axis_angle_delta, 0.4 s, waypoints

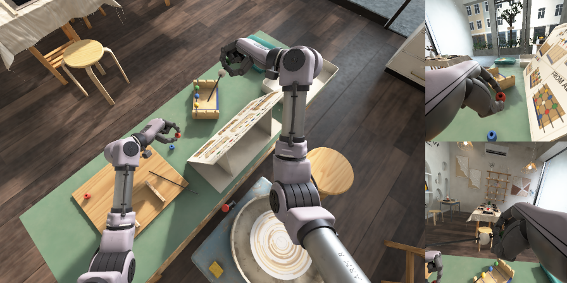R 679 -34 354, 6 67 -74, 77 44 46, 0, tips 15 39 109, 21 51 110, 5 44 69, -11 41 62, -27 38 56. L 586 142 105, 15 -62 -77, -92 19 -33, 8, tips 14 -28 124, 21 -58 125, 5 -44 63, -12 -42 56, -28 -40 51. Base. Head 0 65. Camera 221 0 806, 43 0 -90, 0 -100 0

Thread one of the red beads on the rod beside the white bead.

right position: 0.0 0.0 0.0; thumb: 0.1 0.3 -0.3; index: 0.0 -0.4 -0.2; middle: 0.0 0.0 0.1; ring: 0.0 0.0 -0.1; little: 0.0 -0.1 0.0
left position: -0.7 -4.4 4.5; rotation: -0.36 -0.86 -0.37 17.8; gripper: 0.0; thumb: 0.3 -1.0 -0.2; index: -0.1 0.9 -0.4; middle: 0.0 0.0 0.0; ring: 0.0 0.0 0.0; little: 0.0 0.0 0.0
base: 0.0 0.0 0.0
